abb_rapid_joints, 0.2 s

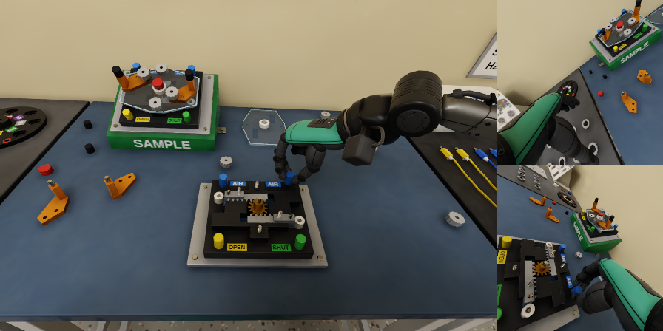R joints 106 84 -93 132 82 -50 16, 455 -201 62, 5 6 -100, 81 57 8, 8, tips 15 35 124, 23 59 125, 6 58 125, -10 43 56, -22 41 51. L joints 56 84 -23 117 82 -76 21, 496 346 154, 0 0 -100, -99 17 0, 96, tips 15 12 123, 21 -106 124, 4 -106 125, -13 -107 122, -28 -104 102. Torso joints 181. Base. Head -16 32. Camera 175 -24 379, 69 -23 -69, -26 -96 6
T_ROB_R: MoveAbsJ [105.6,84.3,-92.7,132.1,81.7,-50.0,16.4], vmax, fine, tool0;
T_ROB_R: g_MoveTo 8.3;
T_ROB_R: Set_thumb [15.4,35.3,124.4];
T_ROB_R: Set_index [23.4,59.3,125.2];
T_ROB_R: Set_middle [6.0,58.1,125.3];
T_ROB_R: Set_ring [-10.5,43.2,55.7];
T_ROB_R: Set_little [-22.0,41.4,51.1];
T_ROB_L: MoveAbsJ [55.8,83.8,-23.2,116.5,82.3,-76.0,20.6], vmax, fine, tool0;
T_ROB_L: g_MoveTo 96.0;
T_ROB_L: Set_thumb [15.0,12.1,123.0];
T_ROB_L: Set_index [21.1,-105.7,124.2];
T_ROB_L: Set_middle [3.9,-106.4,125.5];
T_ROB_L: Set_ring [-12.5,-106.9,121.5];
T_ROB_L: Set_little [-28.1,-104.4,102.2];
Set_torso [180.8];
Set_base [0.0,0.0,0.0];
Set_head [-15.6,31.9];

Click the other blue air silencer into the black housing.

T_ROB_R: MoveAbsJ [105.1,84.3,-92.9,132.1,81.0,-49.5,16.5], vmax, fine, tool0;
T_ROB_R: g_MoveTo 0.0;
T_ROB_R: Set_thumb [14.8,45.3,121.4];
T_ROB_R: Set_index [22.6,55.4,124.1];
T_ROB_R: Set_middle [5.8,51.5,122.5];
T_ROB_R: Set_ring [-10.7,43.6,55.4];
T_ROB_R: Set_little [-21.6,41.4,51.2];
T_ROB_L: MoveAbsJ [55.8,83.7,-23.2,116.5,82.3,-76.0,20.6], vmax, fine, tool0;
T_ROB_L: Set_thumb [15.0,12.0,123.1];
T_ROB_L: Set_middle [3.9,-106.3,125.5];
Set_head [-15.8,31.9];
